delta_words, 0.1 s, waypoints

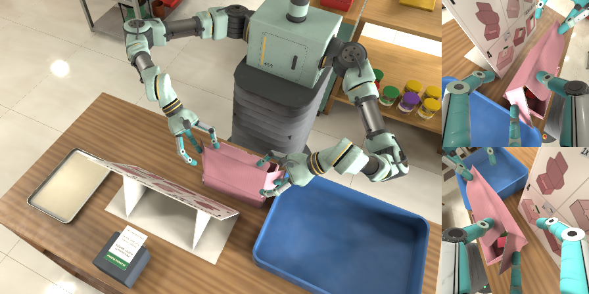R -54 865 589, 53 69 -49, -83 54 -14, 81, tips 0 -49 147, 42 24 146, -40 25 146. L 141 864 493, -71 69 12, -40 -54 74, 81, tips 0 49 147, 42 -24 147, -41 -25 147. Base. Camera 1060, 0 82 57, 100 0 0

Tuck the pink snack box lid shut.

R right 19 down 6 near 1 tipaway 2 cw 4 tipright 8 open 1t500500500i500500500m498499501 L left 12 down 6 away 16 tipaway 7 ccw 4 tipleft 4 open 1t500499499i500500500m497502500 B500501499
